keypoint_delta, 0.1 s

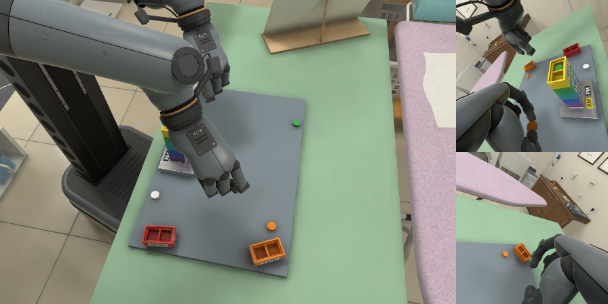R -29 538 301, 0 100 1, 60 1 -80, 15, tips 17 24 108, 26 68 109, 6 44 75, -13 40 67. L -57 552 522, 3 100 3, -46 -2 89, 5, tips 17 -30 107, 25 -59 109, 6 -44 67, -13 -42 60. Base. Camera 674, -2 83 55, 100 2 0

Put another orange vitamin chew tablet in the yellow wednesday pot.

R529525464509501499496500501t500500500i500500500m500500499r500500499 L480461467500500497495500504t501498499i500502499m500500500r500500500 B500500500
